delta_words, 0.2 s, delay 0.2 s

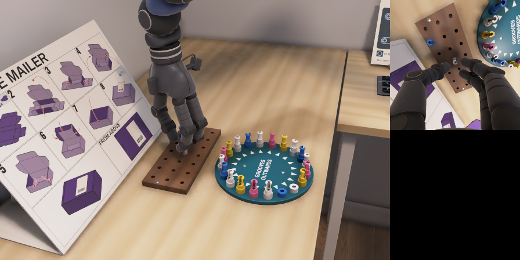R -57 479 740, 7 100 -2, 67 -6 -74, 21, tips 0 -23 176, 15 21 178, -15 21 178. Base. Camera 538, -3 53 85, 100 5 0

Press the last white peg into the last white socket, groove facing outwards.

R down 12 away 1 tipaway 0 close 10t500504500i500495500m500495500 B500500500
